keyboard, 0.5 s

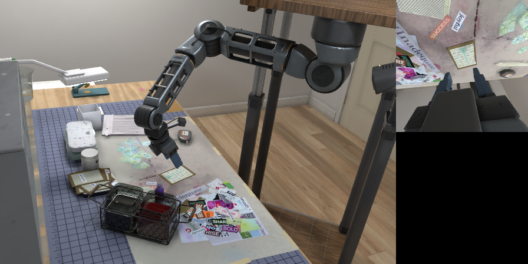R -28 764 1189, 37 87 32, -60 -4 80, 52. Camera 850, 4 48 88, 100 -8 0

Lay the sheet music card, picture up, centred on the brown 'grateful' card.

> f9 w13 i1 q3 l5
